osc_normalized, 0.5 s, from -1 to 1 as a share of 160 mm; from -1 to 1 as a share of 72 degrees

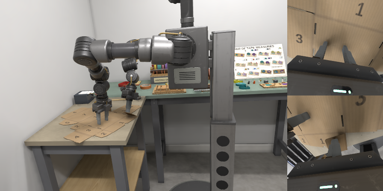R 415 14 919, 13 40 -91, -29 -86 -42, 0. L 540 107 896, 17 -6 -98, -33 -94 0, 49. Base. Camera -28 1085 1365, 28 -91 -30, -96 -27 -10

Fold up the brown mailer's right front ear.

[0.012, 0.035, -0.100, 0.000, 0.000, 0.000, 1.00, 0.000, 0.000, 0.000, 0.000, 0.000, 0.000, 0.09, 0.000, 0.000, 0.000]
